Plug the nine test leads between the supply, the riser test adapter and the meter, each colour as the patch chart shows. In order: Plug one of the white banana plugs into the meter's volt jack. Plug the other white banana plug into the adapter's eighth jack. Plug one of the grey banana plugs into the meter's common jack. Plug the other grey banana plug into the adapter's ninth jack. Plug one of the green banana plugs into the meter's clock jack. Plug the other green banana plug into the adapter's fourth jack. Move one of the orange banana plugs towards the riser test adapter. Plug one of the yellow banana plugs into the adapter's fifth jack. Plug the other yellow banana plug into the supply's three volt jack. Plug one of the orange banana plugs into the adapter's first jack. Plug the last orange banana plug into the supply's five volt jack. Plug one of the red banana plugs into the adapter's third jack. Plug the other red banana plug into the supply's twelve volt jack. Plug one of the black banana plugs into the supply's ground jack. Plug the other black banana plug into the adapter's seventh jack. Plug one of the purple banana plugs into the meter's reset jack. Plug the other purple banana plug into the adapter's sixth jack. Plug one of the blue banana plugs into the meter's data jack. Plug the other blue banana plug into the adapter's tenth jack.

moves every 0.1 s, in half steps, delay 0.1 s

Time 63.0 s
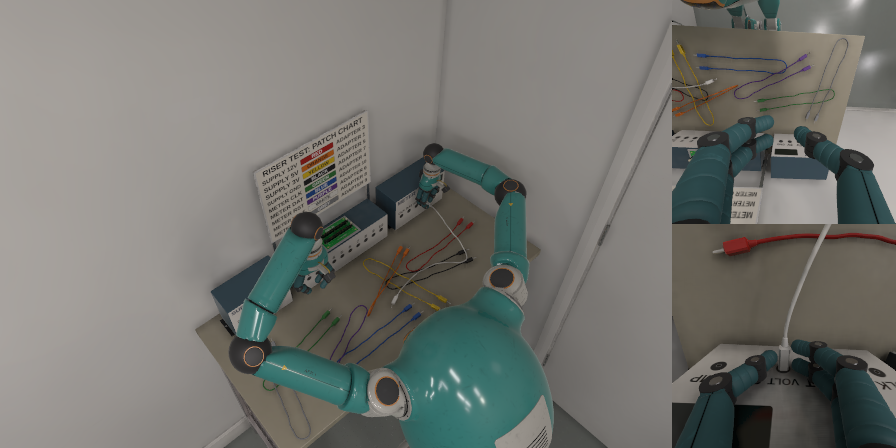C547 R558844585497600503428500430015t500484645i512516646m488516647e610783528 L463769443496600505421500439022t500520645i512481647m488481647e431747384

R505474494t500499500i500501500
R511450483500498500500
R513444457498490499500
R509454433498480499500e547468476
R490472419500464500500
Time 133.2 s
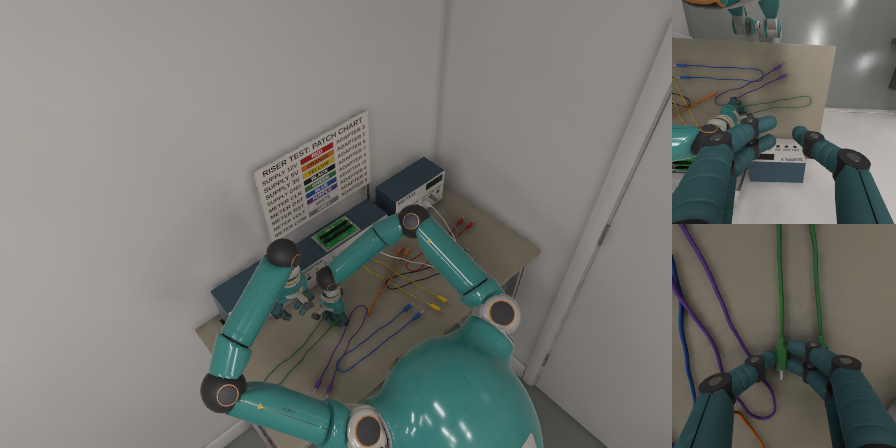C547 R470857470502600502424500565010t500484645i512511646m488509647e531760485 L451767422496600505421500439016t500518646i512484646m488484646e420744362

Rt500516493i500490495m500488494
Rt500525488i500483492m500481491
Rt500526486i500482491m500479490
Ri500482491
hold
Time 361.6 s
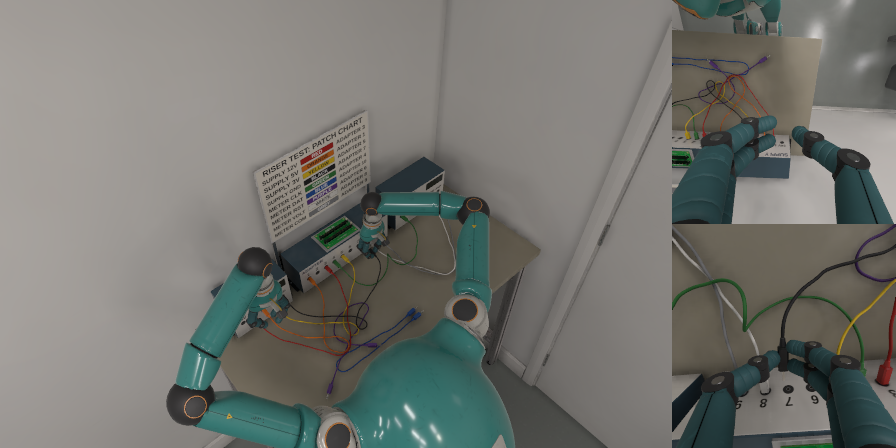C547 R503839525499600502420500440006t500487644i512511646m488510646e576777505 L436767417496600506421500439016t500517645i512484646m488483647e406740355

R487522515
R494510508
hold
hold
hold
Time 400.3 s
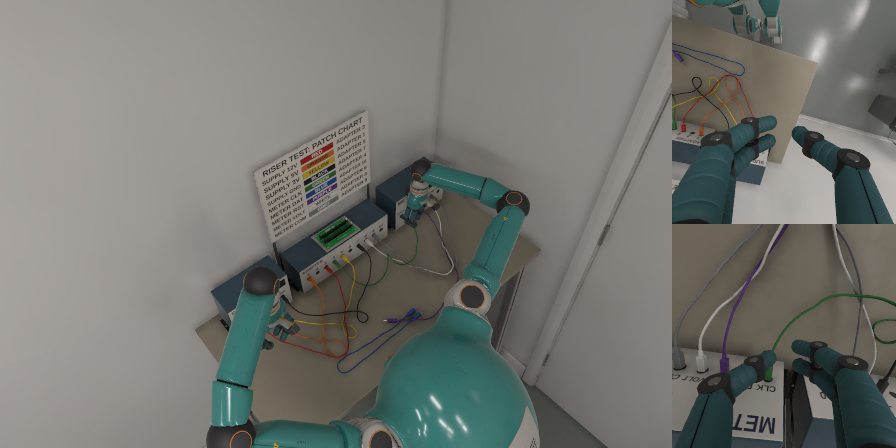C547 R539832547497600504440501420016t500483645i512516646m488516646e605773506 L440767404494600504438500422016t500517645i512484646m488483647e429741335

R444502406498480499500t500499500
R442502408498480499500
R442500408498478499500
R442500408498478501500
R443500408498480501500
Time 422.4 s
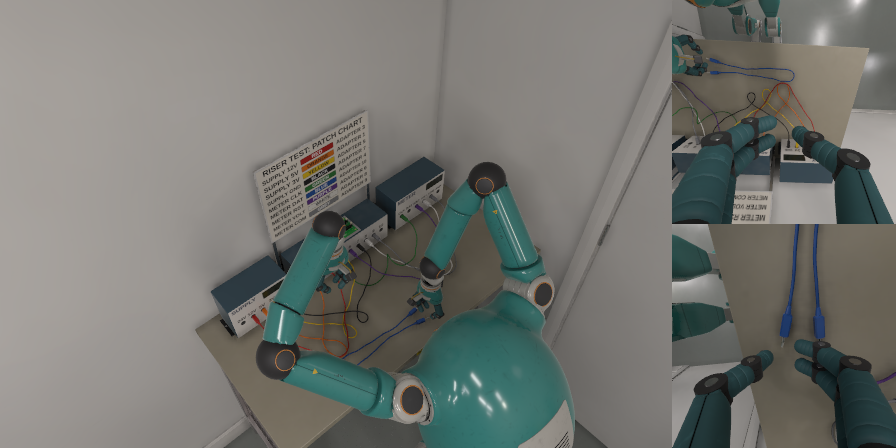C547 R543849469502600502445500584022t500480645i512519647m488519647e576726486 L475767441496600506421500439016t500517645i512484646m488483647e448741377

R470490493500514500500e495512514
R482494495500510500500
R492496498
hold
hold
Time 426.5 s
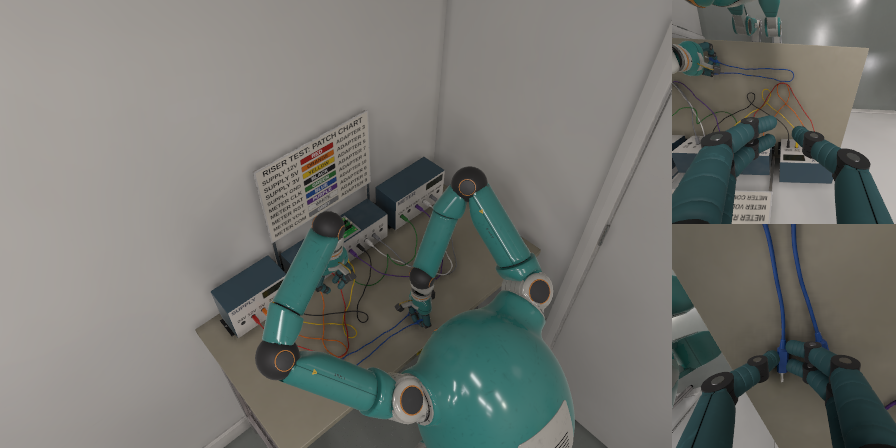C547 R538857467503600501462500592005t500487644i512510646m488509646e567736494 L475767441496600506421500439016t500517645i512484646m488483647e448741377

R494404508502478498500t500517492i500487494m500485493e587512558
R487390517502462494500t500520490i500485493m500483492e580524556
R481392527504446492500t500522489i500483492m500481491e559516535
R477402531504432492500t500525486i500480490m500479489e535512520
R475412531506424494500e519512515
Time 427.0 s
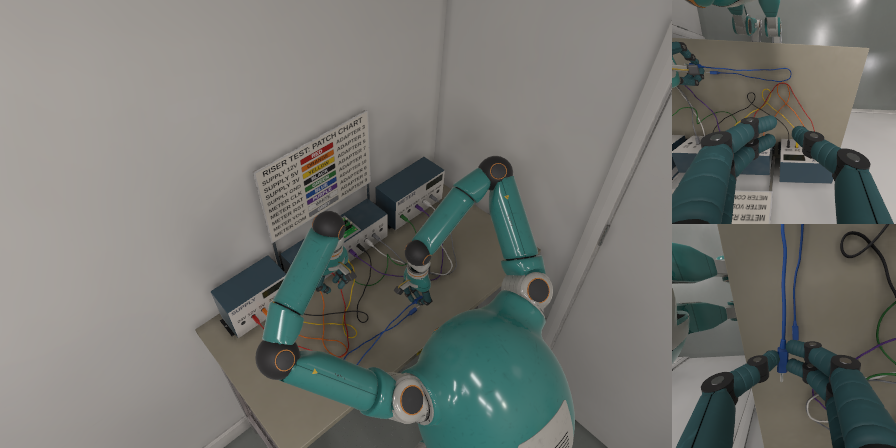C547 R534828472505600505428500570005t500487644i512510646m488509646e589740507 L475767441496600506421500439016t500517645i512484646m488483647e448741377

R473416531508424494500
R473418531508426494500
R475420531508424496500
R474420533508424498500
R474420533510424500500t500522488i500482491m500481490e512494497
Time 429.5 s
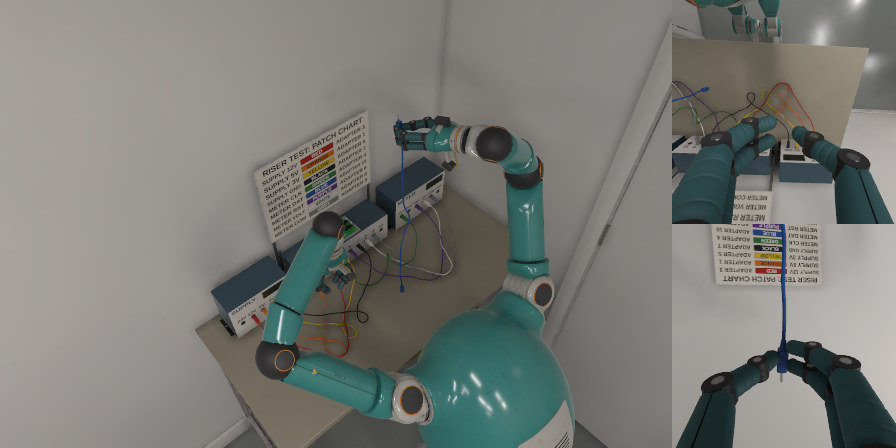C547 R522678487428522565433500426005t500487644i512510646m488509646e596721486 L475767441496600506421500439016t500517645i512484646m488483647e448741377

R502414496515500519500e461492476
R502436498513500513500e467496480
R500466500e480498489
R500488500
Rt500519491i500484493m500483492
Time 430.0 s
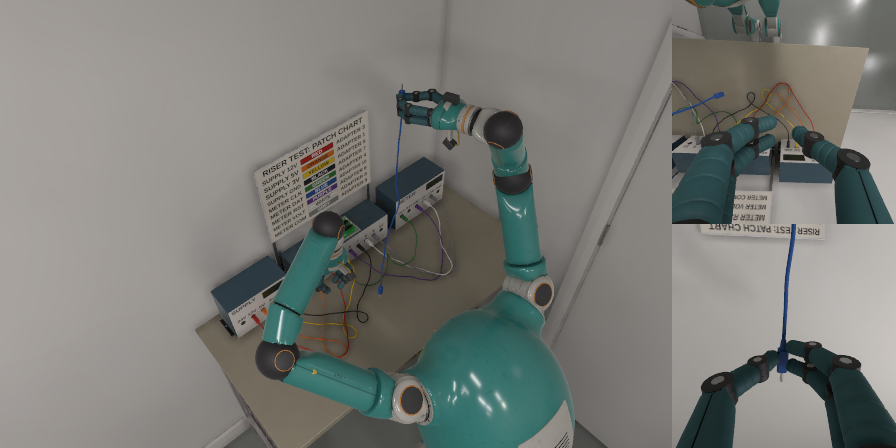C547 R523663487426510566433500425005t500487644i512510646m488509646e590719481 L475767441496600506421500439016t500517645i512484646m488483647e448741377

R498502502500502502500t500517492i500486493m500485493
hold
hold
hold
hold
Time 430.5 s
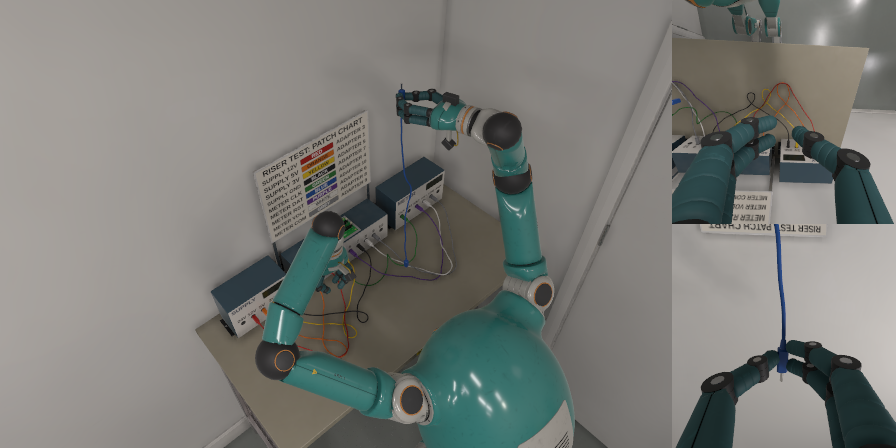C547 R523663487426509567433500426006t500487644i512510646m488509646e590719482 L475767441496600506421500439016t500517645i512484646m488483647e448741377

hold
R500500498
hold
hold
hold
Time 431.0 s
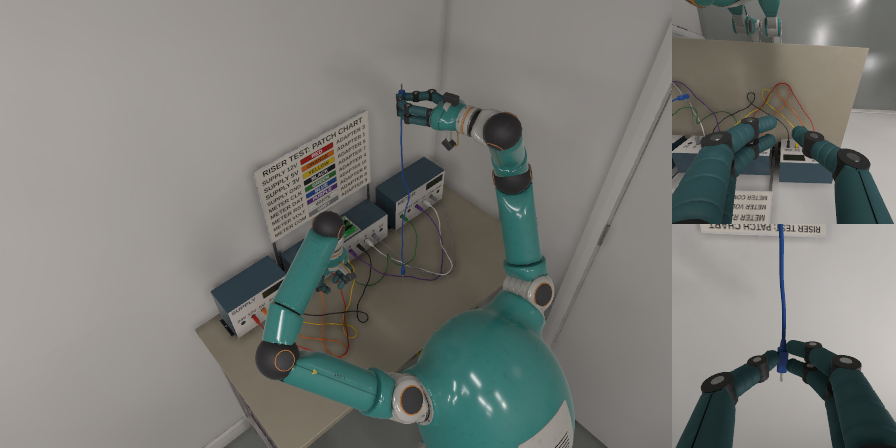C547 R523663487426509567433500426006t500487644i512510646m488509646e590719482 L475767441496600506421500439016t500517645i512484646m488483647e448741377

hold
hold
hold
hold
hold
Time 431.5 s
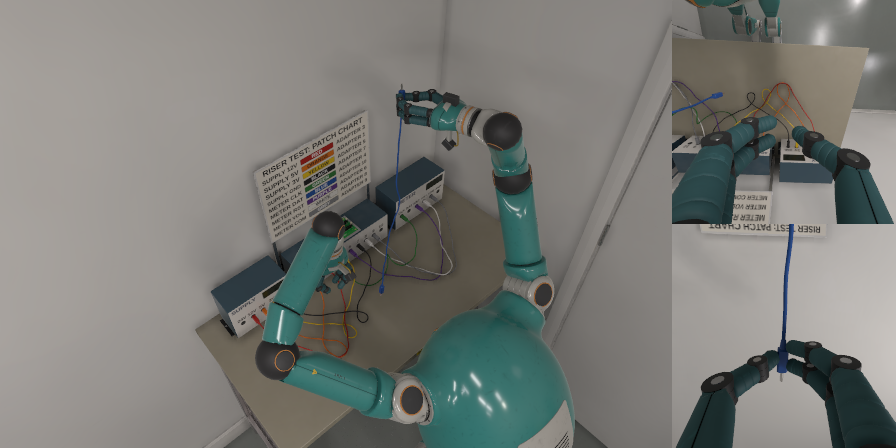C547 R523663487426509567433500426006t500487644i512510646m488509646e590719482 L475767441496600506421500439016t500517645i512484646m488483647e448741377

hold
hold
hold
hold
hold
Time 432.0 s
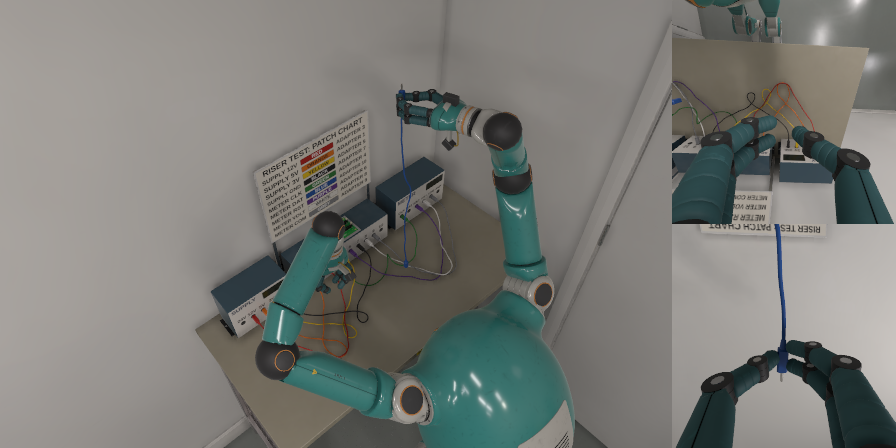C547 R523663487426509567433500426006t500487644i512510646m488509646e590719482 L475767441496600506421500439016t500517645i512484646m488483647e448741377

hold
hold
hold
hold
hold
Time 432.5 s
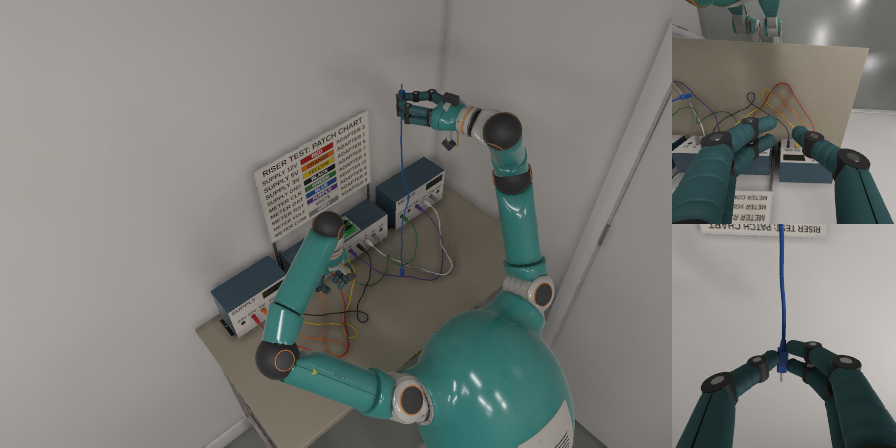C547 R523663487426509567433500426006t500487644i512510646m488509646e590719482 L475767441496600506421500439016t500517645i512484646m488483647e448741377

hold
hold
hold
hold
hold
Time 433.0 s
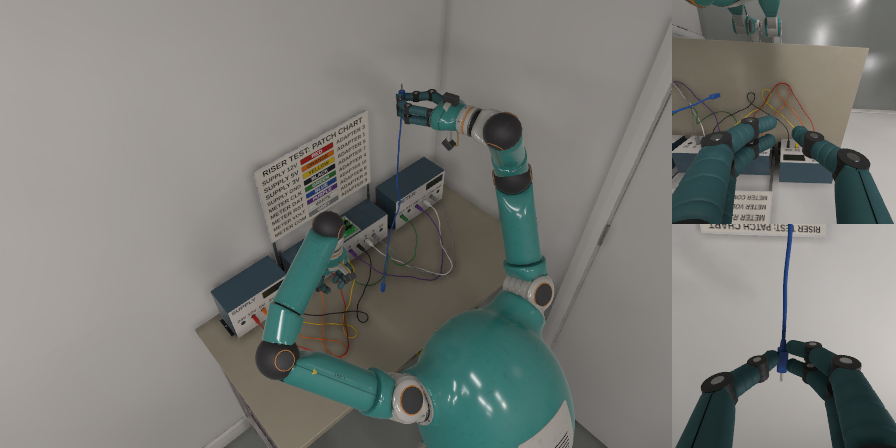C547 R523663487426509567433500426006t500487644i512510646m488509646e590719482 L475767441496600506421500439016t500517645i512484646m488483647e448741377

hold
hold
hold
hold
hold
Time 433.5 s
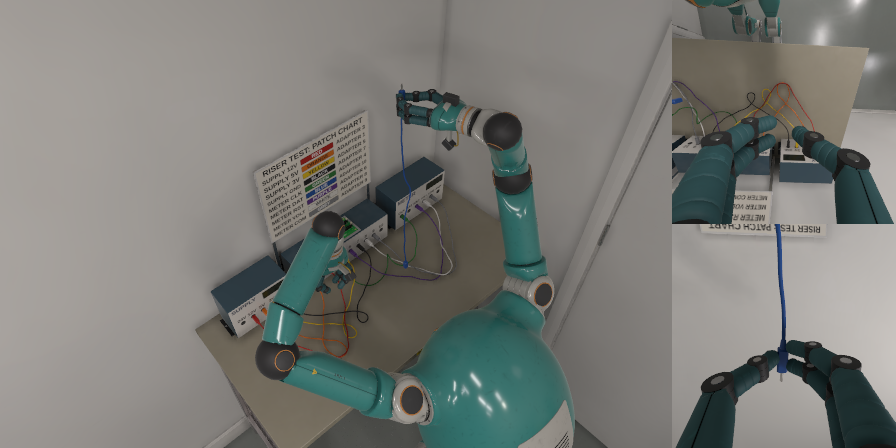C547 R523663487426509567433500426006t500487644i512510646m488509646e590719482 L475767441496600506421500439016t500517645i512484646m488483647e448741377

hold
hold
hold
hold
hold
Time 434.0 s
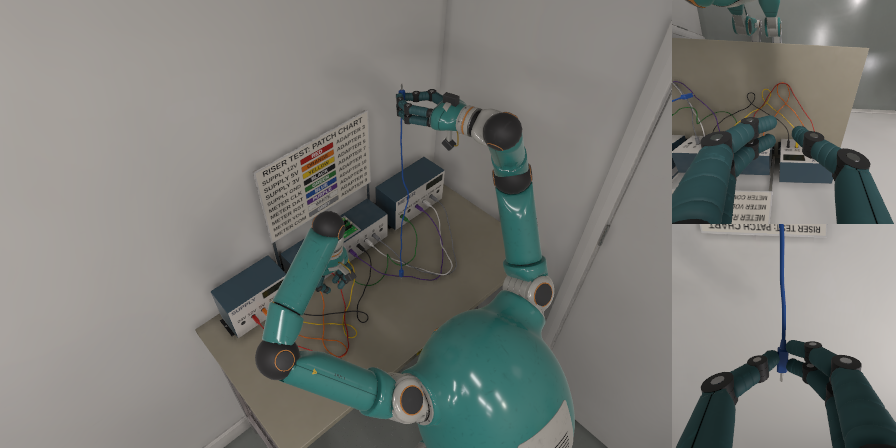C547 R523663487426509567433500426006t500487644i512510646m488509646e590719482 L475767441496600506421500439016t500517645i512484646m488483647e448741377

hold
hold
hold
hold
hold
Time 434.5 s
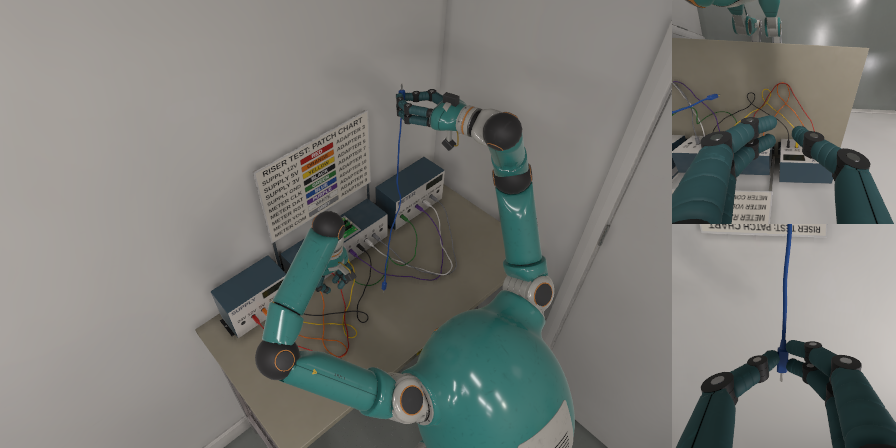C547 R523663487426509567433500426006t500487644i512510646m488509646e590719482 L475767441496600506421500439016t500517645i512484646m488483647e448741377

hold
hold
hold
hold
hold
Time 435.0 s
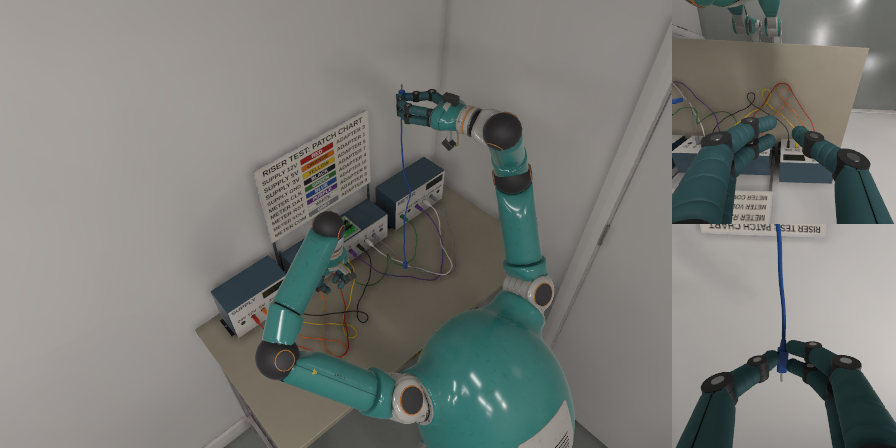C547 R523663487426509567433500426006t500487644i512510646m488509646e590719482 L475767441496600506421500439016t500517645i512484646m488483647e448741377

hold
hold
hold
hold
hold
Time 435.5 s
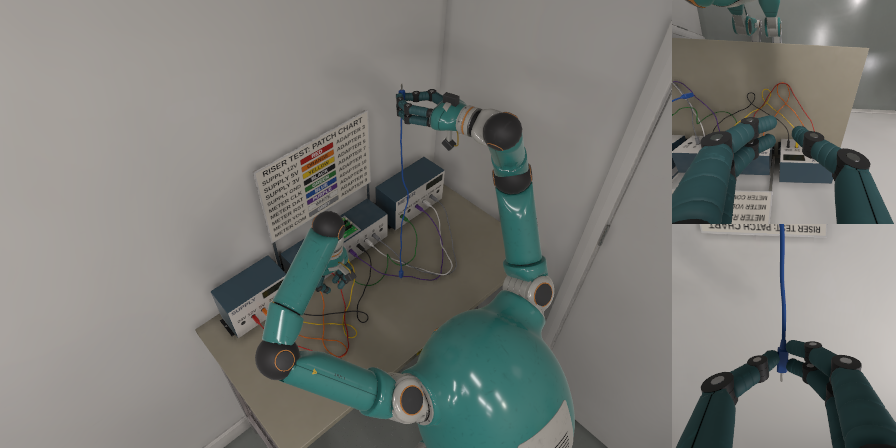C547 R523663487426509567433500426006t500487644i512510646m488509646e590719482 L475767441496600506421500439016t500517645i512484646m488483647e448741377

hold
hold
hold
hold
hold
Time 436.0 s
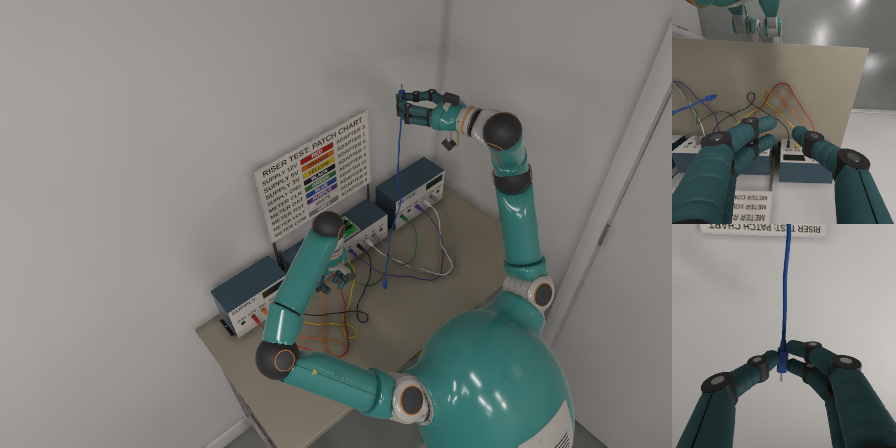C547 R523663487426509567433500426006t500487644i512510646m488509646e590719482 L475767441496600506421500439016t500517645i512484646m488483647e448741377

hold
hold
hold
hold
hold
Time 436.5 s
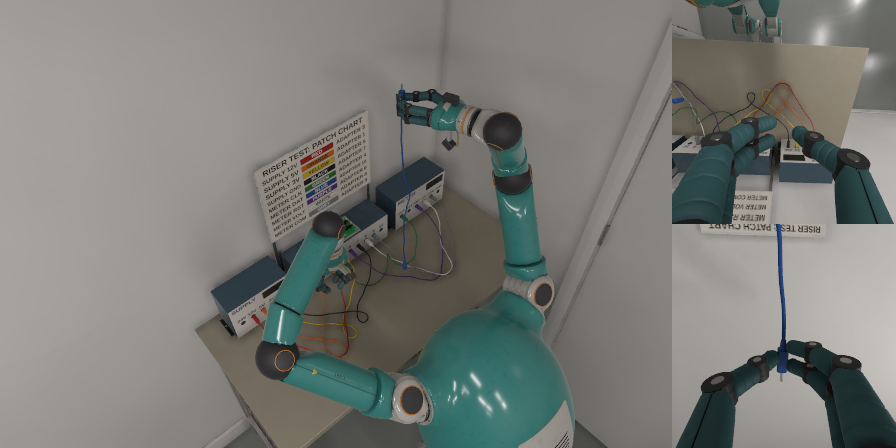C547 R523663487426509567433500426006t500487644i512510646m488509646e590719482 L475767441496600506421500439016t500517645i512484646m488483647e448741377

hold
hold
hold
hold
hold
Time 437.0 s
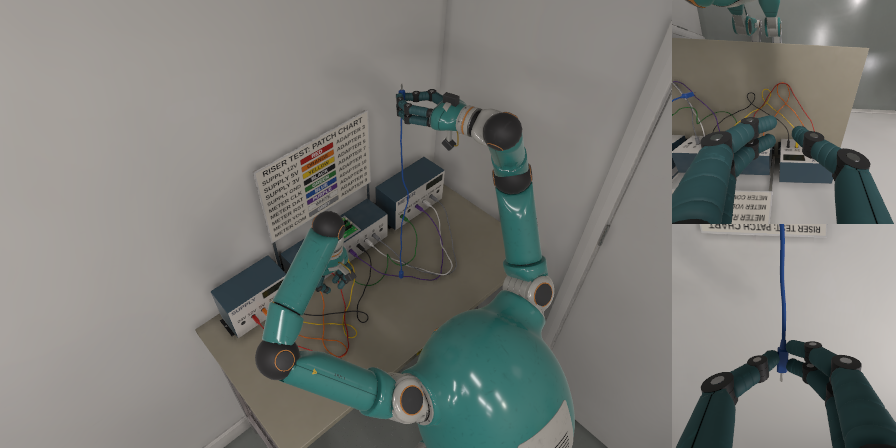C547 R523663487426509567433500426006t500487644i512510646m488509646e590719482 L475767441496600506421500439016t500517645i512484646m488483647e448741377

Rt500516493i500486494m500484492
hold
hold
hold
hold
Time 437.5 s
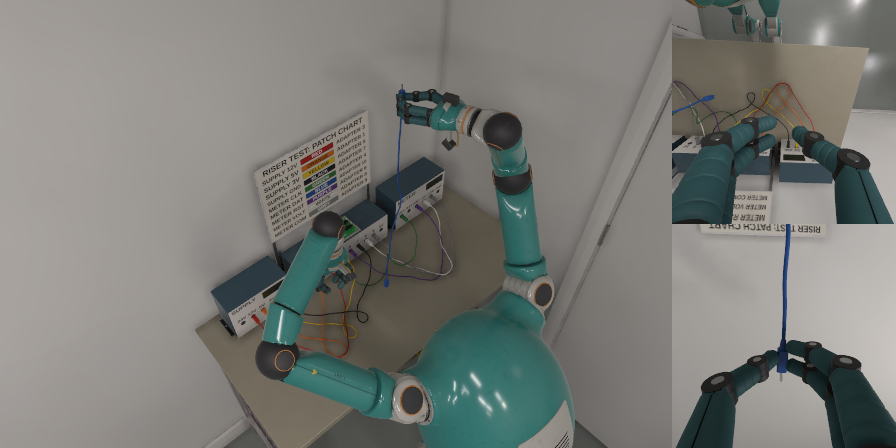C547 R523663487426509567433500426006t500486645i512510646m488509646e590719482 L475767441496600506421500439016t500517645i512484646m488483647e448741377

hold
hold
hold
hold
hold
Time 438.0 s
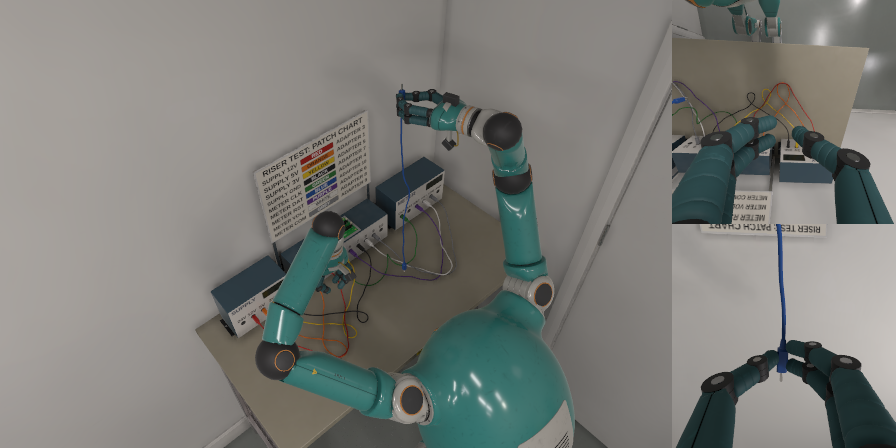C547 R523663487426509567433500426006t500486645i512510646m488509646e590719482 L475767441496600506421500439016t500517645i512484646m488483647e448741377

hold
hold
hold
hold
hold
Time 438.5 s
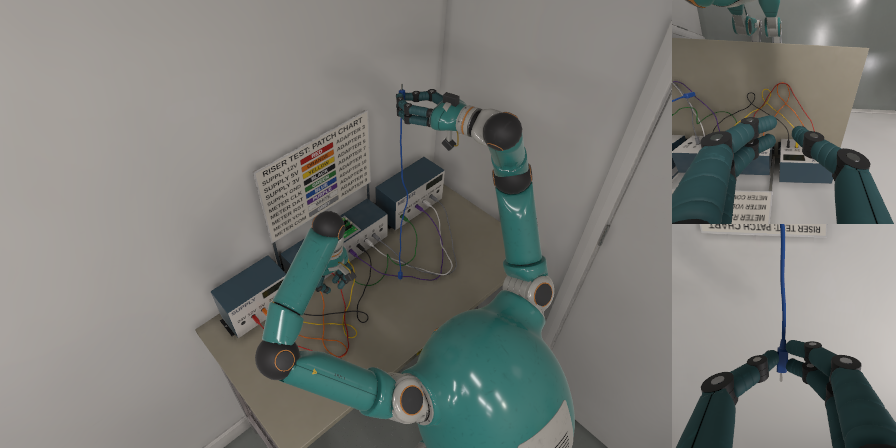C547 R523663487426509567433500426006t500486645i512510646m488509646e590719482 L475767441496600506421500439016t500517645i512484646m488483647e448741377

hold
hold
hold
hold
hold
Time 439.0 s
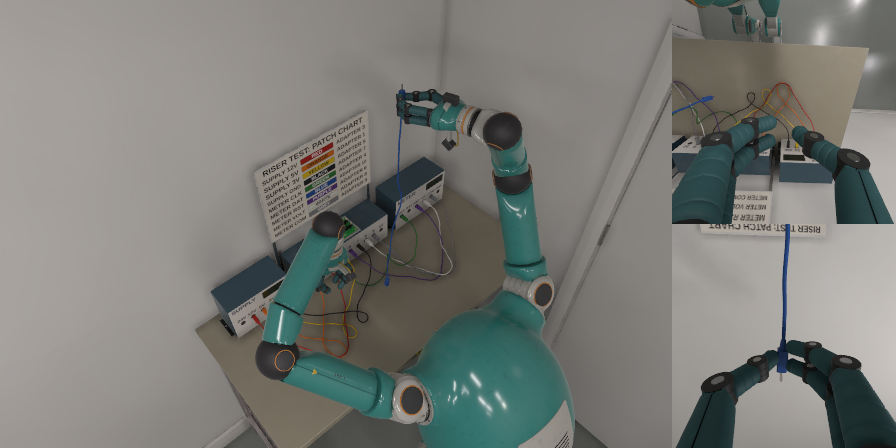C547 R523663487426509567433500426006t500486645i512510646m488509646e590719482 L475767441496600506421500439016t500517645i512484646m488483647e448741377

hold
hold
hold
hold
hold
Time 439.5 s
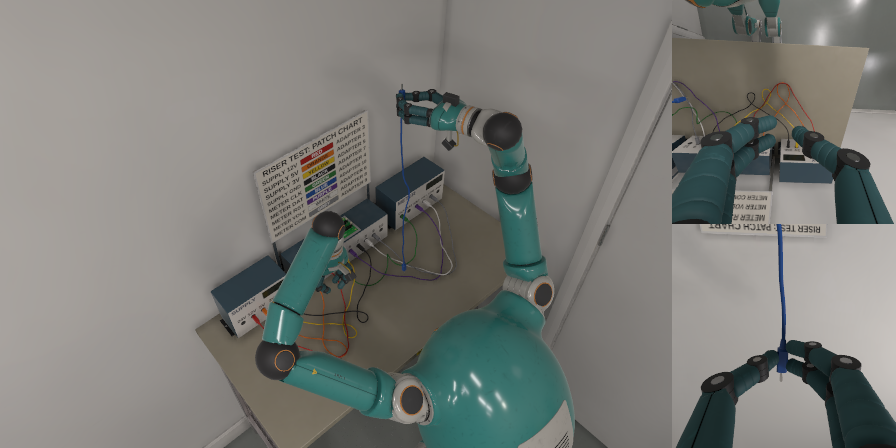C547 R523663487426509567433500426006t500486645i512510646m488509646e590719482 L475767441496600506421500439016t500517645i512484646m488483647e448741377

hold
hold
R502532498494498494500
R504568496489498487500
R504596498485500483500t500518491i500485493
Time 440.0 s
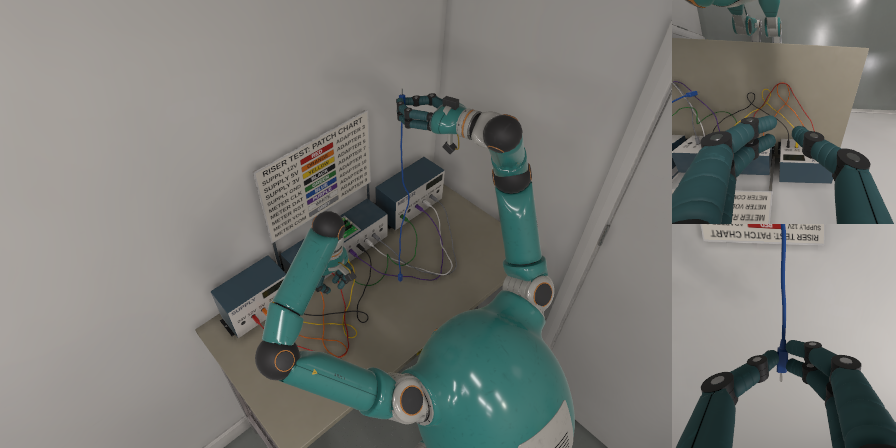C547 R523668486426513566433500426006t500486645i512510646m488509646e590720483 L475767441496600506421500439016t500517645i512484646m488483647e448741377

R504612498483500479500t500521490i500483492m500482491
R502618498483500479500t500523488i500481491m500480490e506530544
R502620502481500479500t500525487i500480490m500479489e524526541
R509618514481502479500e540526540
R521612533479504479500e552528540
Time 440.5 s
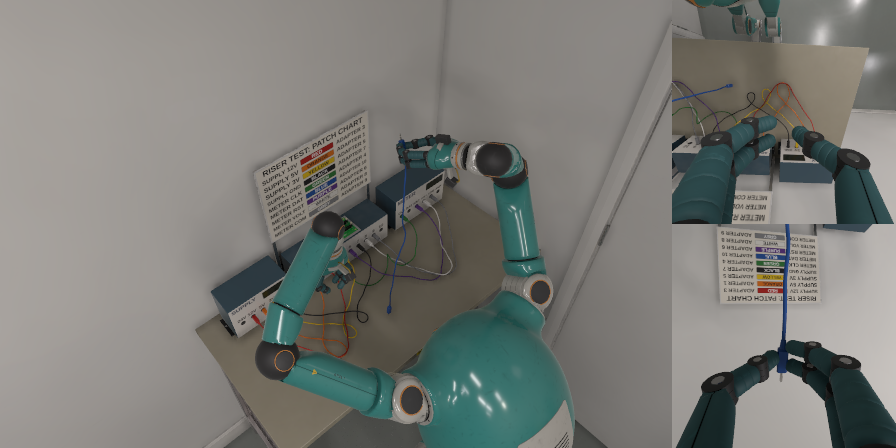C547 R524700486431536563433500426005t500487645i512510645m488508646e592728495 L475767441496600506421500439016t500517645i512484646m488483647e448741377

R532604553477506477500e554534540
R539594566477506475500e560534537
R541590572475508475500e561536533
R543586574475508475500e555540530
R543586576475508477500e551544528
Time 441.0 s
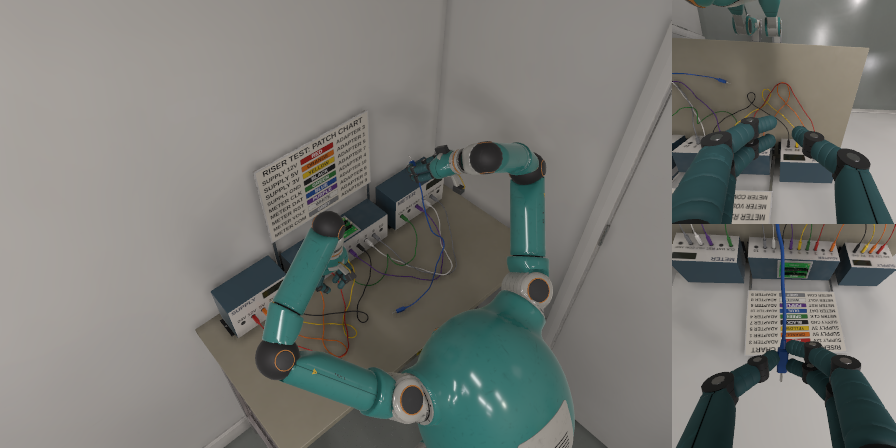C547 R535730504447564555428500431005t500487645i512510645m488509646e611740508 L475767441496600506421500439016t500517645i512484646m488483647e448741377

R545586576475510477500t500522489i500482492m500481490e557540521
R545586576475510477500t500523488i500482491m500480489e553540516
R543586576475508479500t500524487i500480490m500479489e543542516
R539592574477508479500t500522488i500482491m500481490
R533596570477506481500t500517492i500486494m500485493
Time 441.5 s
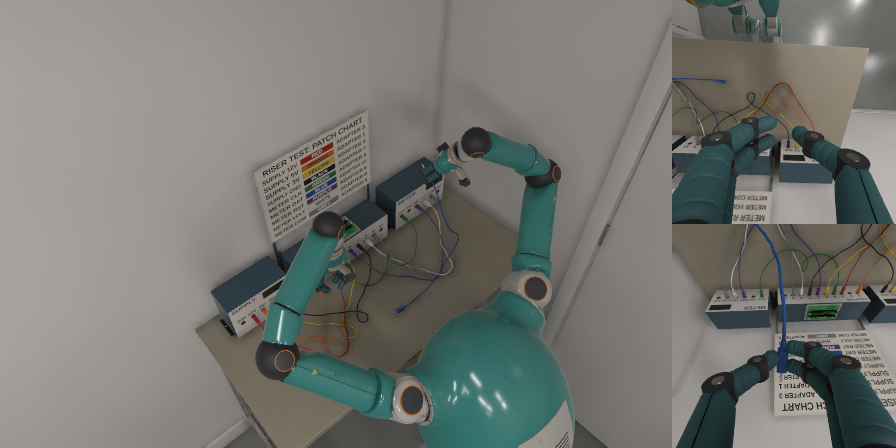C547 R548755524466585541422500437005t500487645i512510646m488508646e624752513 L475767441496600506421500439016t500517645i512484646m488483647e448741377

R523604563479504483500
R517608557481502485500
R512610551483502485500
R508612548485502487500e516534509
R506616548485500487500e512532509
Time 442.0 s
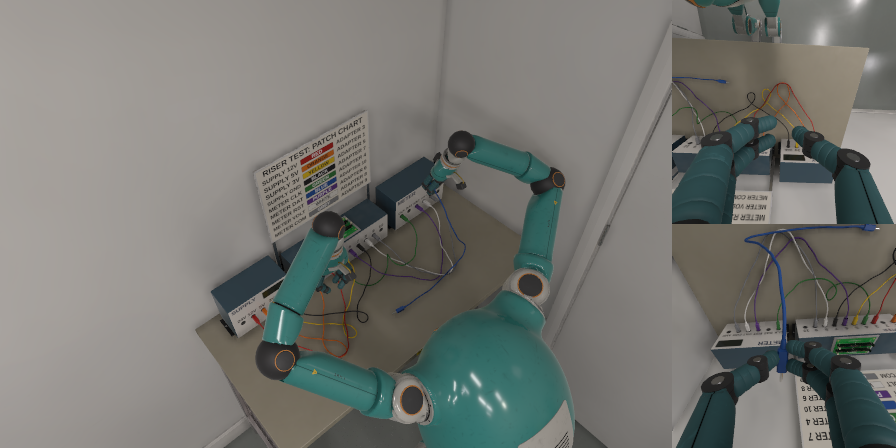C547 R553782538479594527421500439006t500487645i512510646m488509646e630761516 L475767441496600506421500439016t500517645i512484646m488483647e448741377

R508616548485500487500t500518491i500485493m500484492e504530510
R508614548485500487500t500521490i500483492m500482491e495532514
R506614548485500487500t500518491i500485493m500484492e487536517
R504616548485500487500t500517492i500486493
R500614548484500489500t500518491i500485493
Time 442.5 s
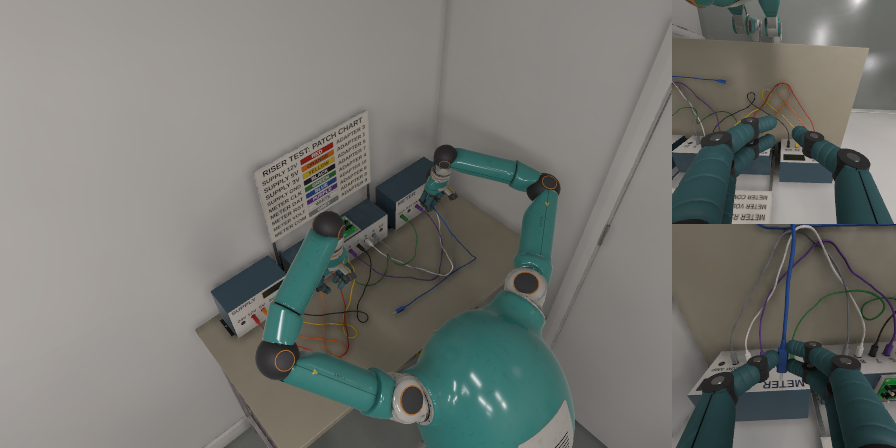C547 R555818552493599510421500439006t500487645i512510646m488509646e628773521 L475767441496600506421500439016t500517645i512484646m488483647e448741377

R490606550488500491500t500521490i500483492m500482491
R480594549492500494500t500523488i500481491m500480490
R476574543496500496500t500524487i500480490m500479489
R474556535498500498500
R479536525
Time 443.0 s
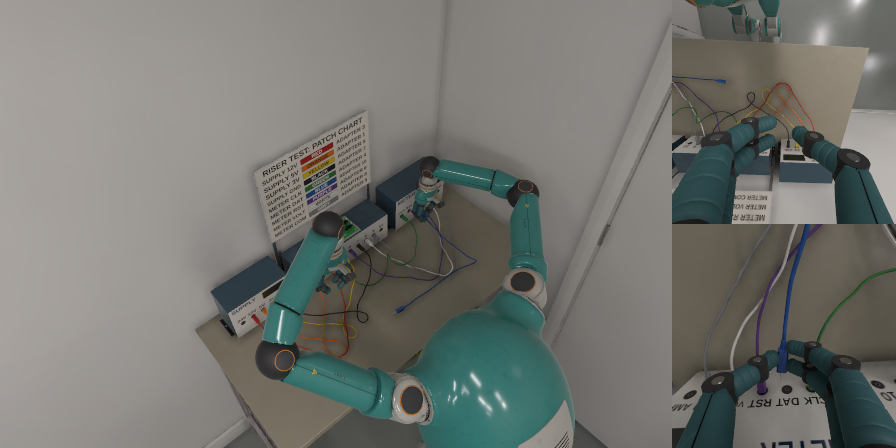C547 R550841564498600502421500439005t500487645i512510646m488508646e616783526 L475767441496600506421500439016t500517645i512484646m488483647e448741377

R485522517t500519491i500484493m500483492
R494510510t500516493i500486494m500485493
hold
R500500500t500517492
hold
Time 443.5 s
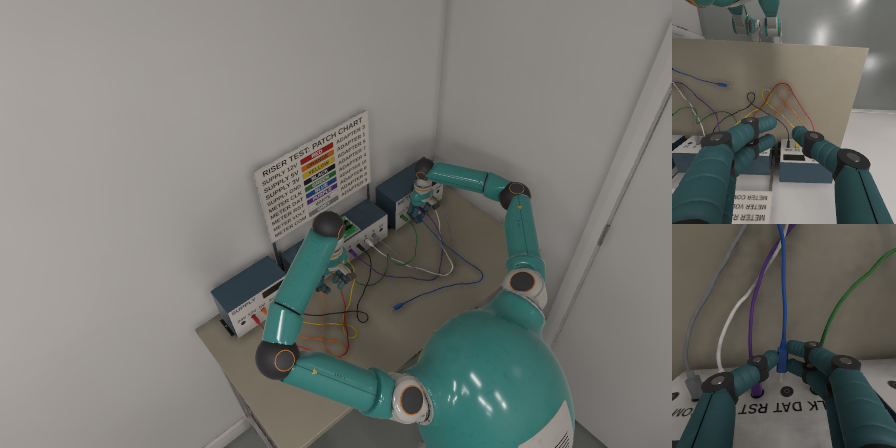C547 R548844566498600502421500439006t500486645i512510646m488509646e613785527 L475767441496600506421500439016t500517645i512484646m488483647e448741377

hold
R496498502498488498500
R492498502496476498500
R492500500498482498500
R496500502
R496500508
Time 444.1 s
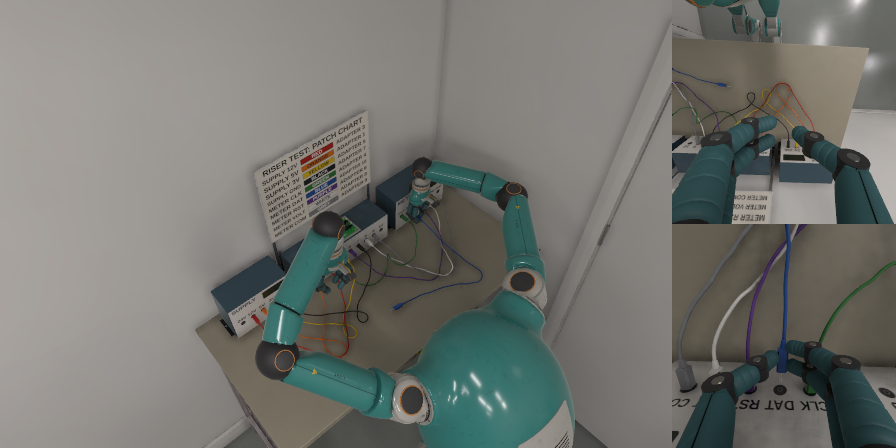C547 R547844566499600501428500430006t500486645i512510646m488509646e611785527 L475767441496600506421500439016t500517645i512484646m488483647e448741377

R491500514e484498501
R489500514e482496501
R489498512
R492500510
R491500512
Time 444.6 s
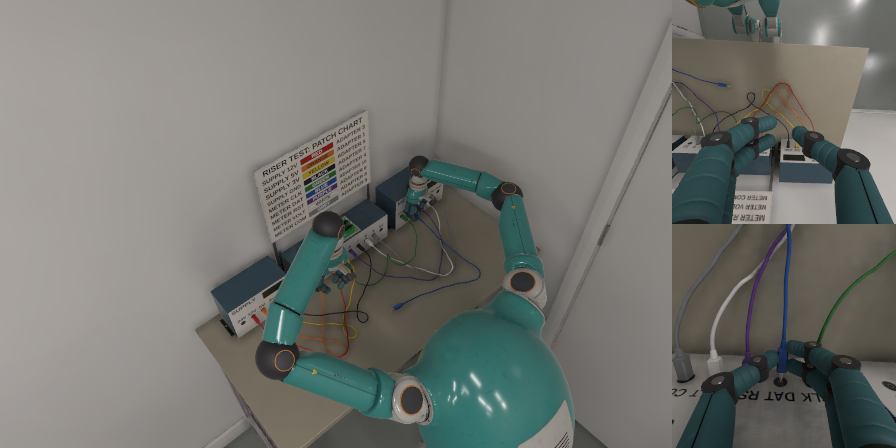C547 R545844570499600500428500430006t500486645i512510646m488509646e607785527 L475767441496600506421500439016t500517645i512484646m488483647e448741377

R489500514
R489500516t500520490i500484492m500483492
R489500516500498500500t500522488i500482491m500481490
R487498517t500525487i500480490m500479489
R483498519
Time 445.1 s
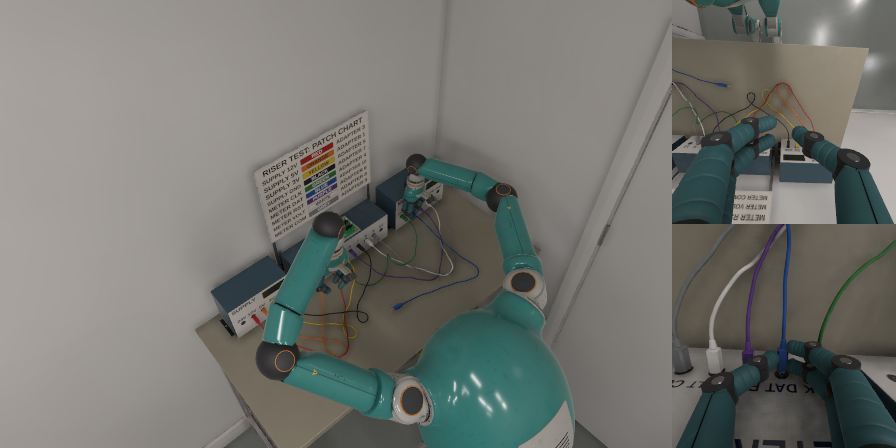C547 R544844572500600499429500430006t500487645i512510646m488509646e602786527 L475767440495600506421500439016t500517645i512484646m488483647e448741377

R483500517500504500500t500524487
R487500515504502502500t500525486m500480490
R487500515506498506500
hold
R487498515502500502500
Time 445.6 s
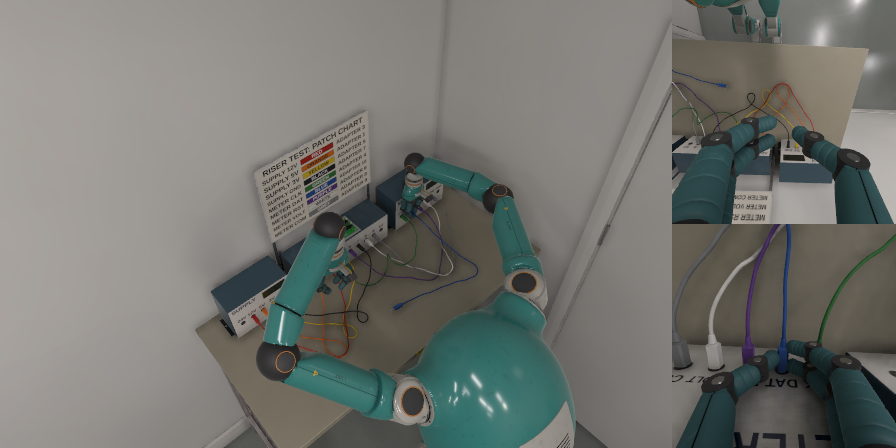C547 R543844573500600500428500430006t500487644i512511646m488509646e601787527 L475767440495600506421500439016t500517645i512484646m488483647e448741377

R492498508
R496498502
R498500500
R498498498
R498498500
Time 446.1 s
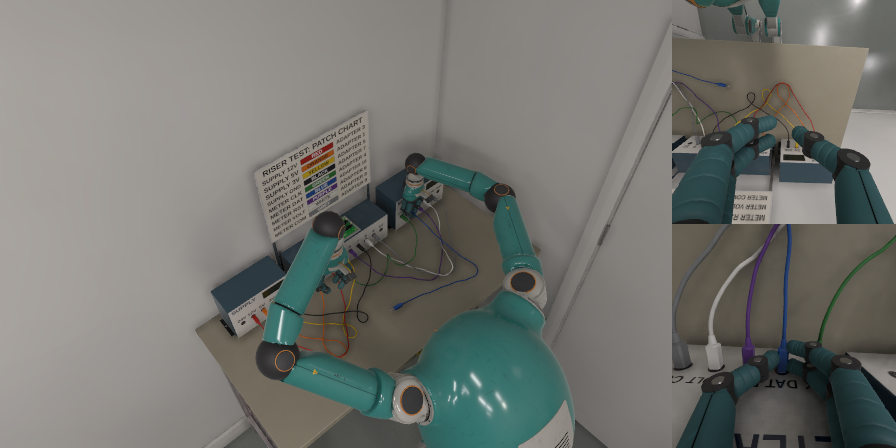C547 R543844573500600500429500430005t500487644i512510646m488509646e603786528 L475767441496600506421500439016t500517645i512484646m488483647e448741377

hold
hold
Rt500513494i500490496m500489495
Rt500501500i500499500m500499500
Rt500499500i500501500m500501500
Rt500498500i500503500m500503500
Rt500498499
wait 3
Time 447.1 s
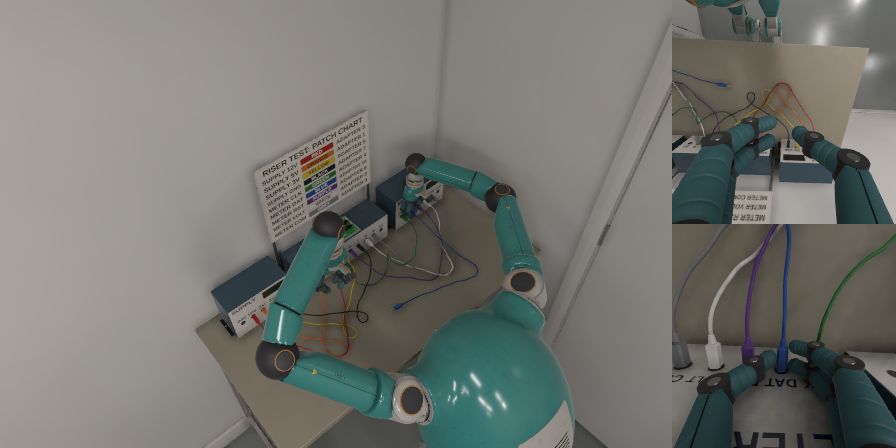C547 R543844573499600501429500430013t500483644i512514646m488512646e603786528 L475767441496600506421500439016t500517645i512484646m488483647e448741377

Ri500501500m500503500
Rt500501501i500502500m500504500
R504486496t500500501
R508462490
R511446472500496500500
R516446447500490500500t500499500e544464492
R509460424500480500500
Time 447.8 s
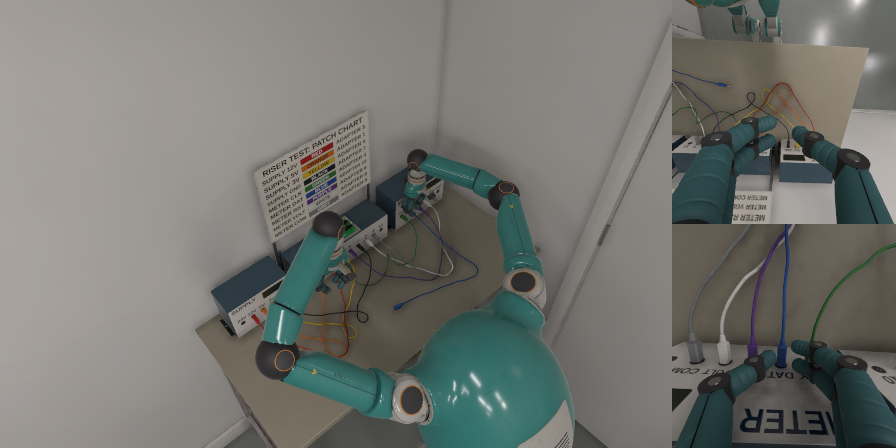C547 R545836568499600501430500428016t500483645i512516646m488516646e609781527 L475767441496600506421500439016t500517645i512484646m488483647e448741377

R490480409500468500500
R476496403498458500500
R470498403498456500500i500501500
R470500403500456500500
R470500403500454500500
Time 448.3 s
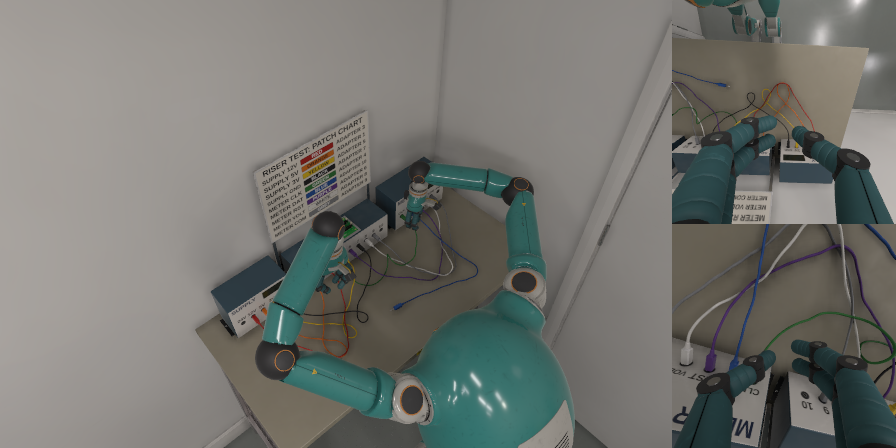C547 R541832543499600501458500409017t500482645i512516646m488516646e614779526 L475767441496600506421500439016t500517645i512484646m488483647e448741377

R470500403498454500500e482494501
R470500403498456500500e474490501
R470500403500456500500
R470502403500456500500
R470500403498456502500
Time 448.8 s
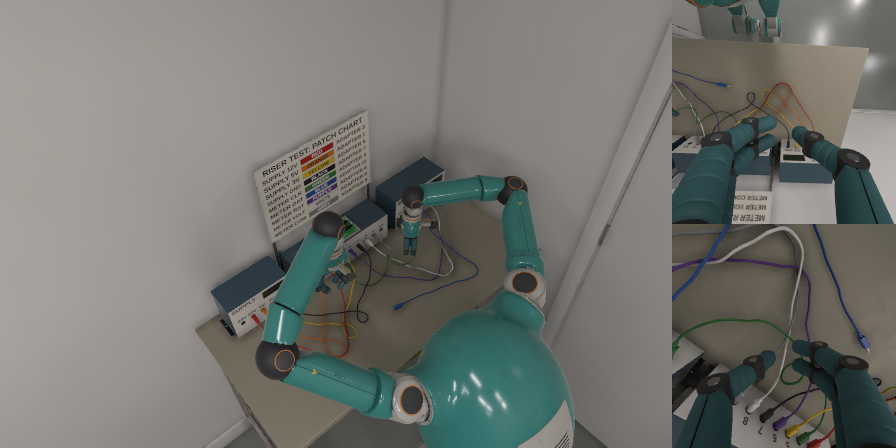C547 R533832516498600501500501400017t500482645i512517646m488516646e606777526 L475767441496600506421500439016t500517645i512484646m488483647e448741377

R470500403498456502500
R470504403498456500500
R470510407498456500500e436502495
R476528421500464500500e440506493
R484554447500476500500
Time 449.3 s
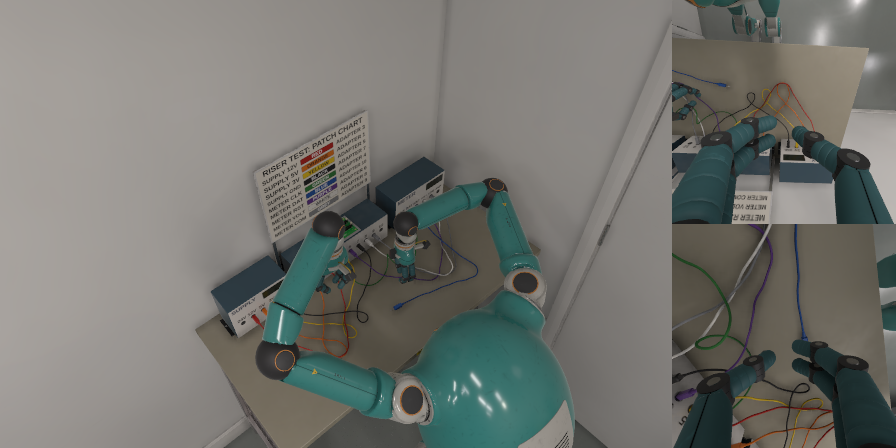C547 R524833490498600499540500409017t500482645i512517646m488516646e590778525 L475767441496600506421500439016t500517645i512484646m488483647e448741377

R491566474498488500500
R496560490
R500542498
R500518500500500502500
hold
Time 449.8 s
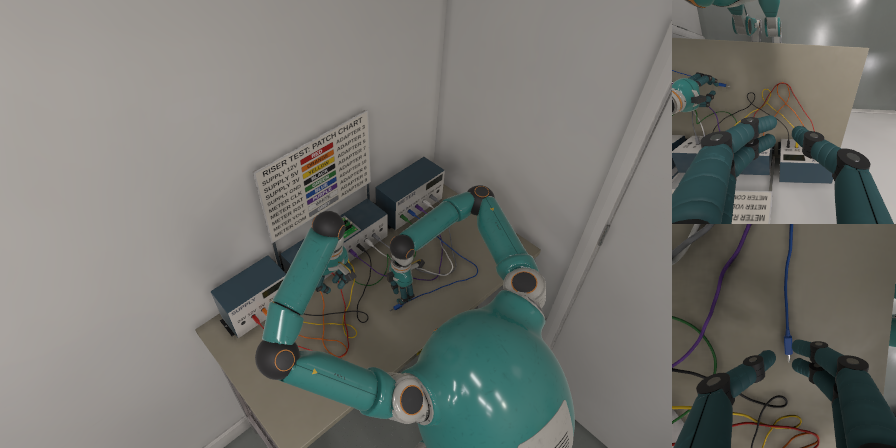C547 R523847484498600498548499412017t500482645i512517646m488516646e586786526 L475767441496600506421500439016t500517645i512484646m488483647e448741377

hold
hold
hold
R500512496t500498500i500502500m500503500
R500526492
R500534492
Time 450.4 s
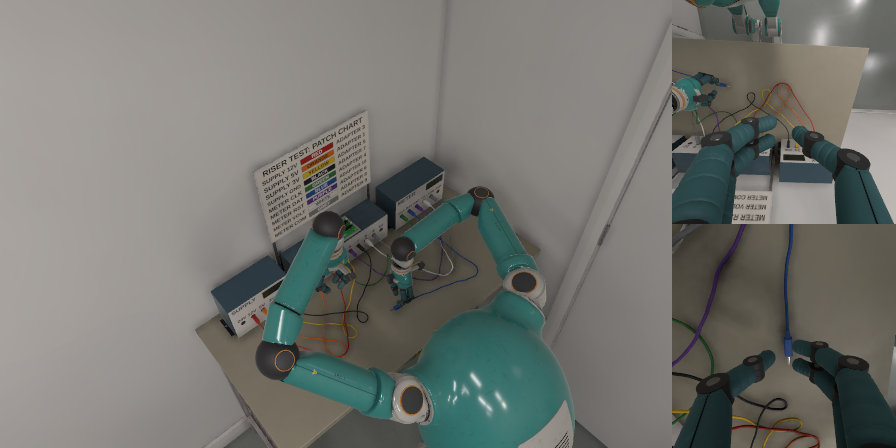C547 R523850483498600499548500412020t500481645i512518646m488518646e586787526 L475767441496600506421500439016t500517645i512484646m488483647e448741377

R502534492
R500530494
R500524498
R500518500
R500514500
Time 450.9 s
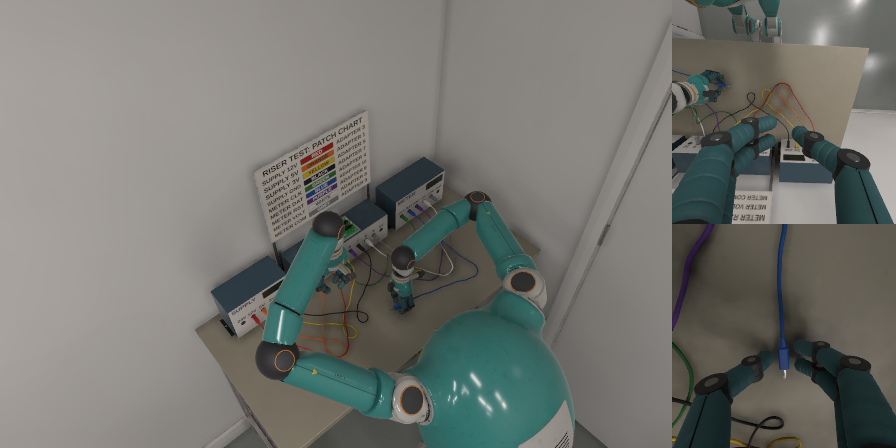C547 R523857482498600499548500412021t500480645i512519646m488519647e585791526 L475767441496600506421500439016t500517645i512484646m488483647e448741377

R500508500
Ri500501501
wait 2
Rt500504500i500497501m500496500
hold
Rm500495500
